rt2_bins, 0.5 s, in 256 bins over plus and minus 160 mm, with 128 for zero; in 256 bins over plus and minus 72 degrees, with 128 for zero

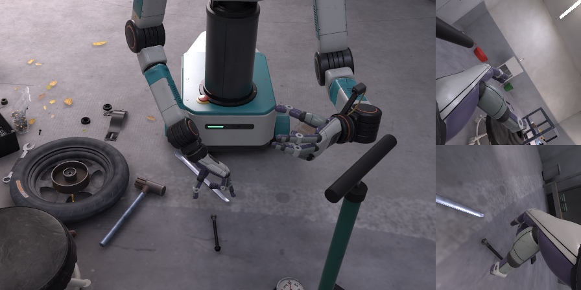R 374 -55 98, 41 -4 -91, -6 100 -7, 65, tips 15 -10 122, 16 103 119, 6 36 87, -9 32 78, -19 32 71. L 641 47 577, -17 -97 17, -99 16 -3, 93, tips 15 10 122, 24 -103 119, 6 -105 123, -9 -32 79, -18 -32 71. Camera 1444 -140 1216, -76 6 -65, 5 100 4

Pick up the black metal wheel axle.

0 135 127 110 128 128 128 128 128 139 128 127 119 130 128 128 128 128 128 128 128 128 128 128 128 128 128 128 128 0 128 128 128 128 128 128 128 128 128 128 128 128 128 128 128
